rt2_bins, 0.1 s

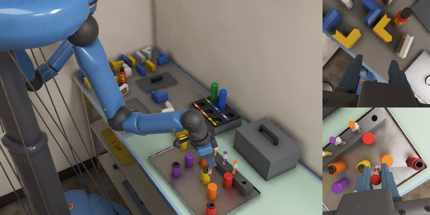R 117 -692 178, 19 -28 -94, -83 -55 0, 20. L 483 95 207, 34 0 -94, 0 -100 0, 50. Base. Camera -708 -937 1104, 69 38 -62, 46 -89 -3

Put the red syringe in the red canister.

0 108 119 127 129 128 116 214 128 128 128 128 128 128 121 128 128 128
